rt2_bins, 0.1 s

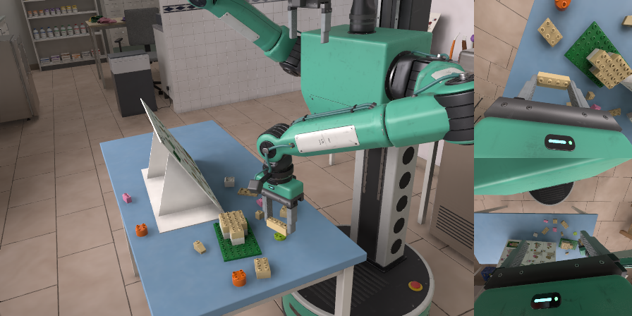R 260 -4 467, 0 0 -100, 0 100 0, 110. L 519 181 85, -1 0 -100, 14 -99 0, 63. Base. Camera 1025 807 645, -48 -76 -43, -83 56 -6

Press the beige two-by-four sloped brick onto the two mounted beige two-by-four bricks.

0 128 128 128 128 128 128 0 133 114 132 128 128 152 132 128 128 128
